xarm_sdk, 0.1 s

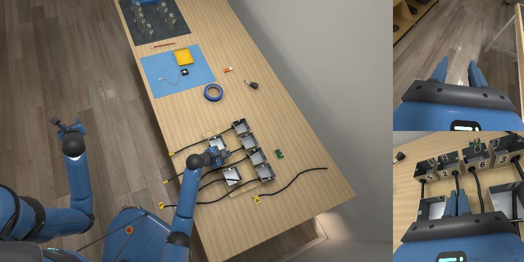R 668 -159 66, 70 -45 -55, -58 -81 -8, 7. L 377 506 162, 35 74 -57, 91 -42 0, 48. Base. Camera 278 -146 1048, 38 17 -91, 51 -86 6
right.set_servo_cartesian([667.9, -158.7, 66.5, -171.5, -56.0, -42.7])
right.set_gripper_position(64)
left.set_servo_cartesian([377.5, 505.7, 161.6, 179.8, -55.2, 65.3])
left.set_gripper_position(437)
base.move(0.0, 0.0, 0.0)

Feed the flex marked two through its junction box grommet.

right.set_servo_cartesian([670.9, -161.0, 65.9, -171.6, -56.0, -42.7])
right.set_gripper_position(0)
left.set_servo_cartesian([377.5, 505.6, 161.6, 179.8, -55.2, 65.2])
